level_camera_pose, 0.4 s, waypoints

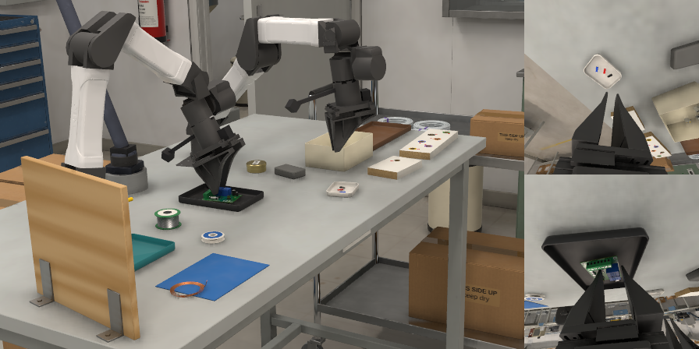R -123 579 1850, 42 89 -18, 38 0 92, 32. L 144 502 1881, 13 99 0, -21 3 98, 14. Camera 603, -1 29 96, 100 4 0
R469645712542589482538500592032 L536626720513599500479503598014

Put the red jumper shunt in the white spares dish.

R467628714543589483538500592032
